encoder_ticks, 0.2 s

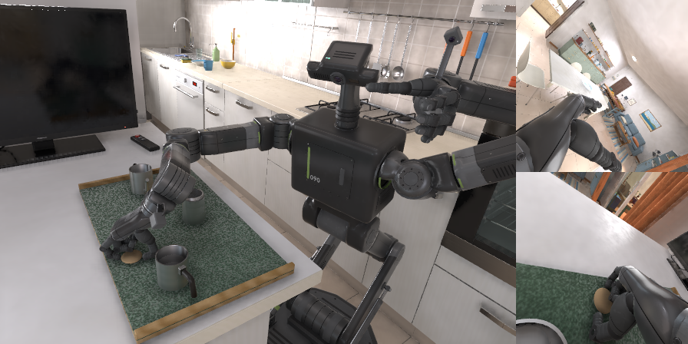R joints 95 26 -81 82 -131 99 -89, 631 -167 9, 0 1 -100, 75 -66 -1, 30, tips 16 15 107, 16 78 108, 6 43 74, -10 40 66, -22 39 60. L joints 30 124 38 138 -110 71 -5, 376 251 443, 91 -42 4, -42 -90 4, 96, tips 15 12 123, 21 -106 124, 4 -106 125, -13 -107 122, -28 -104 102. Torso joints 195. Base. Camera 895 447 561, -66 -60 -45, -69 72 6
3130,2341,1128,2975,557,3178,1034,30,16,15,107,16,78,108,6,43,74,-10,40,66,-22,39,60,2395,3460,2483,3616,801,2852,1993,96,15,12,123,21,-106,124,4,-106,125,-13,-107,122,-28,-104,102,195,0,0,2048

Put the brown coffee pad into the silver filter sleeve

3130,2340,1128,2974,557,3178,1034,26,17,19,106,17,74,108,6,43,75,-10,40,66,-21,38,60,2395,3460,2483,3616,801,2852,1993,96,15,12,123,21,-106,124,4,-106,125,-13,-107,122,-28,-104,102,195,0,0,2048
